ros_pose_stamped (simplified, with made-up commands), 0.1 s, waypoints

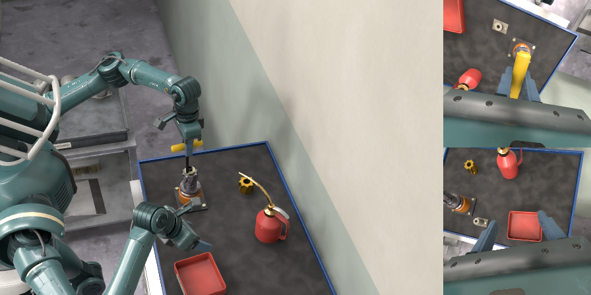R 453 -277 207, 56 23 -80, 39 -92 0, 75. L 486 -2 249, 0 1 -100, -11 99 1, 19. Base. Camera 262 -1141 1366, 20 69 -69, 97 -25 3
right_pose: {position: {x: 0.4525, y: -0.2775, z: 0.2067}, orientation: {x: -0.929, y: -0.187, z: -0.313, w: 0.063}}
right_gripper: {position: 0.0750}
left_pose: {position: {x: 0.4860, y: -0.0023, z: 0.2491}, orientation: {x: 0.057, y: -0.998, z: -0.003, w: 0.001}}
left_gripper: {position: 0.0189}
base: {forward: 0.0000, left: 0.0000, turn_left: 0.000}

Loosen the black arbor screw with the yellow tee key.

right_pose: {position: {x: 0.4525, y: -0.2770, z: 0.2078}, orientation: {x: -0.929, y: -0.189, z: -0.313, w: 0.065}}
left_pose: {position: {x: 0.4935, y: 0.0126, z: 0.2591}, orientation: {x: -0.144, y: -0.990, z: -0.003, w: 0.000}}
left_gripper: {position: 0.0005}
base: {forward: 0.0004, left: 0.0002, turn_left: 0.000}
